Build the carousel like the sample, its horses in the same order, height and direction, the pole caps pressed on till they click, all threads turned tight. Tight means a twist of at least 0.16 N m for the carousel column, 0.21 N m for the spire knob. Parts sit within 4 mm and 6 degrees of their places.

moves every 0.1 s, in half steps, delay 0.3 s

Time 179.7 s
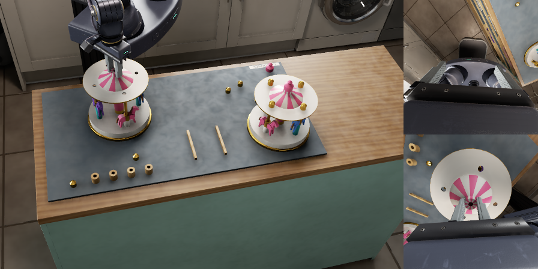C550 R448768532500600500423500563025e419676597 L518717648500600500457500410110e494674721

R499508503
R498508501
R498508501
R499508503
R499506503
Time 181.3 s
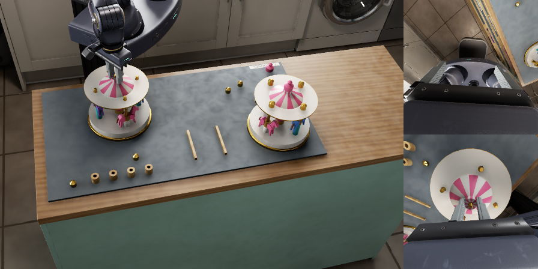C550 R448774532499600500422500563025e421676595 L518717648500600500457500410110e494674721

hold
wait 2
R499486503
R499472503
R499462503
R501462502500500500492
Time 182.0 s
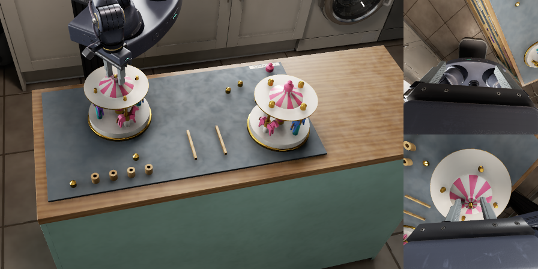C550 R448774532499600500422500563042e421676595 L518717648500600500457500410110e494674721

R503474493
R506490482500498500500
R515498460502494499500
R525500438500490500500
R535506415499488498500
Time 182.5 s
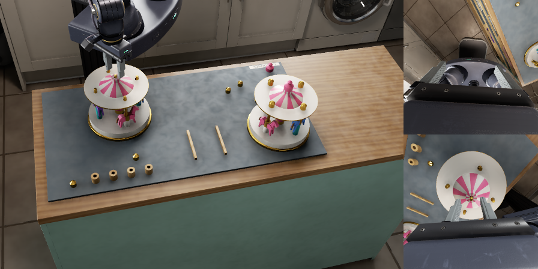C550 R448766532499600499422500563042e419676597 L518717648500600500457500410110e494674721

R538516402499486498500
R540538396500484500500
R541558398498484501500e552556400
R537580407497486499500
R530594426499490498500
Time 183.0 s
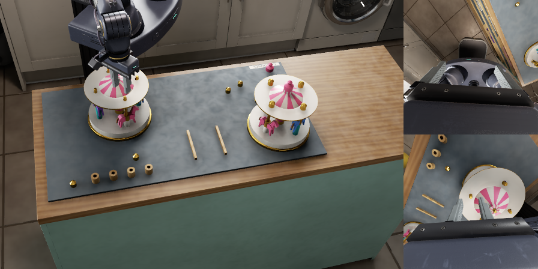C550 R456767512500600500416500555034e430680580 L518717648500600500457500410110e494674721

R518598454499492498500
R509596476
R504588491
R500576500
R499554503
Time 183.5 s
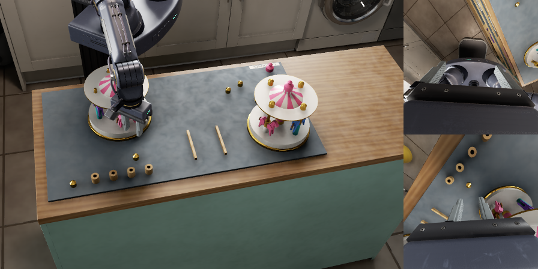C550 R465790490500600501411500545034e442697557 L519717648500600500457500410110e494674721

R499532503
R498514504
hold
hold
hold
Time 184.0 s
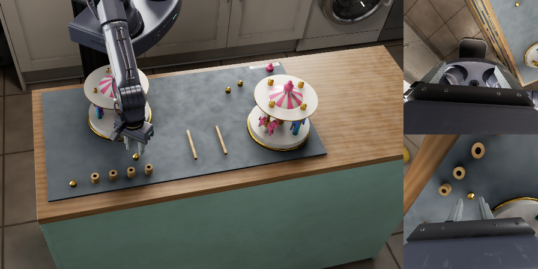C550 R466808488500600500410500545034e445705550 L518717648500600500457500410110e494674721

hold
R499506503
R499516503
R499528503
R499530503
R499526503498500501500
